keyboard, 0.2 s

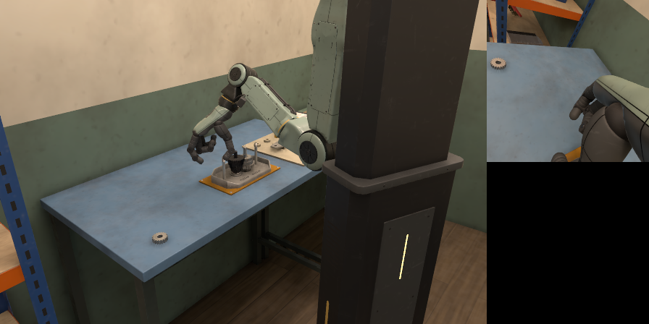R -101 480 1108, 12 98 -13, -99 12 -2, 38, tips 20 17 138, 20 95 139, 8 53 89, -13 48 79. Base. Camera 593, -1 40 91, 100 2 0

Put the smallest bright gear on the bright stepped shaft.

> a23 f4 s43 j1 x1
